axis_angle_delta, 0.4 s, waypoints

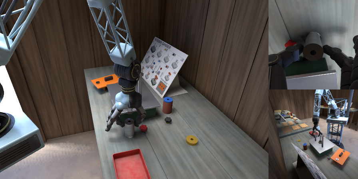R 535 -147 71, 0 0 -100, -71 71 0, 43, tips 0 -35 176, 30 100 175, 0 32 178, -30 99 175. Camera 56 -635 663, 62 59 -52, 68 -73 -1

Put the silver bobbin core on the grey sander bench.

position: 0.0 0.0 0.1; rotation: 0.54 0.35 -0.76 0.4; gripper: 5.7; thumb: 0.0 -0.7 0.0; index: 0.0 2.0 -1.4; middle: 0.0 0.7 0.0; ring: 0.0 1.8 -1.2
